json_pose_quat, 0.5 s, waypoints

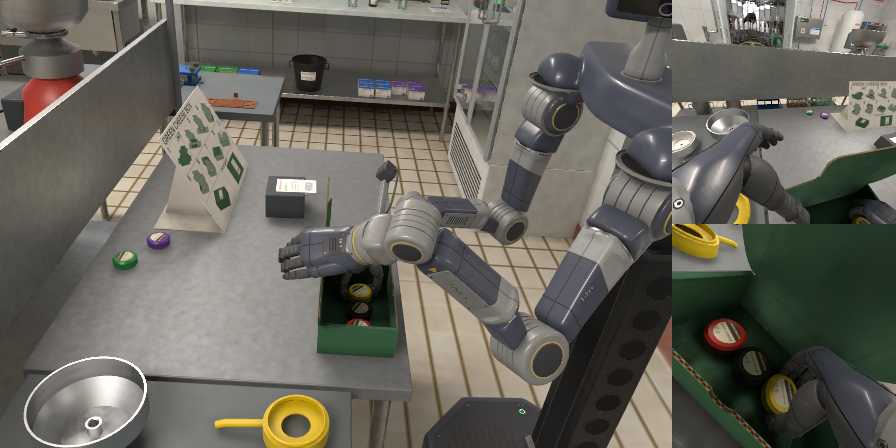R 494 -45 20, 0 0 -100, 99 15 0, 52, tips 15 10 125, 21 78 126, 4 77 126, -12 72 122, -27 73 109. L 596 196 296, 1 -67 -75, -100 -1 0, 96, tips 15 12 123, 21 -106 124, 4 -106 125, -12 -107 121, -28 -104 102. Base. Camera 628 972 840, -6 -85 -53, -100 3 6
{"right": {"position": [0.494, -0.045, 0.020], "rotation": [0.000, -0.651, -0.759, 0.001], "gripper": 0.052, "thumb": [0.015, 0.010, 0.125], "index": [0.021, 0.078, 0.126], "middle": [0.004, 0.077, 0.126], "ring": [-0.012, 0.072, 0.122], "little": [-0.027, 0.073, 0.109]}, "left": {"position": [0.596, 0.196, 0.296], "rotation": [0.250, 0.664, -0.658, 0.253], "gripper": 0.096, "thumb": [0.015, 0.012, 0.123], "index": [0.021, -0.106, 0.124], "middle": [0.004, -0.106, 0.125], "ring": [-0.012, -0.107, 0.121], "little": [-0.028, -0.104, 0.102]}, "base": [0.000, 0.000, 0.000]}

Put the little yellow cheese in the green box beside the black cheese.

{"right": {"gripper": 0.065, "thumb": [0.015, 0.002, 0.125], "index": [0.021, 0.087, 0.126], "middle": [0.004, 0.087, 0.126], "ring": [-0.012, 0.084, 0.122], "little": [-0.027, 0.086, 0.109]}, "left": {"index": [0.020, -0.106, 0.124], "middle": [0.005, -0.106, 0.125], "ring": [-0.012, -0.107, 0.122]}}
